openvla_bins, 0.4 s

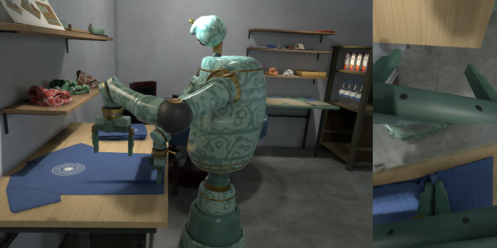R -122 254 1268, -5 97 25, 5 25 -97, 4. L -252 91 975, -5 96 26, 99 8 -9, 110. Base. Camera 1397, 5 -96 -26

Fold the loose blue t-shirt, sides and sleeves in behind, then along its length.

130 103 122 128 128 128 0 128 128 128 128 128 128 255 128 128 128
